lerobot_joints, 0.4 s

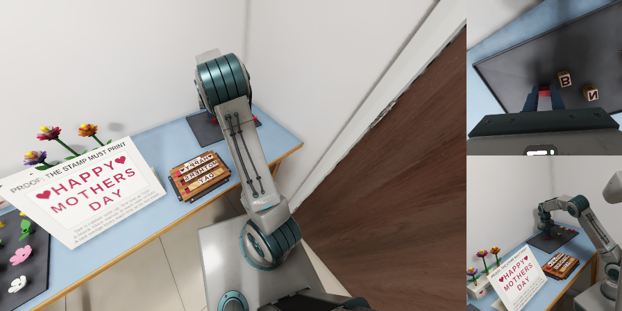R joints -18 35 -20 82 13 65 0, 631 46 31, 0 1 -100, -8 -100 -1, 23. Torso joints 327. Camera -4 129 531, 59 -18 -79, -28 -96 0
{"j1.pos": -17.6, "j2.pos": 34.9, "j3.pos": -20.0, "j4.pos": 82.2, "j5.pos": 12.9, "j6.pos": 65.3, "j7.pos": 0.1, "grip.pos": 21, "t1.pos": 327.0}

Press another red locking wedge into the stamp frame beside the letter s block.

{"j1.pos": -18.0, "j2.pos": 31.9, "j3.pos": -19.8, "j4.pos": 80.5, "j5.pos": 11.4, "j6.pos": 69.8, "j7.pos": -0.9, "grip.pos": 0, "t1.pos": 327.0}
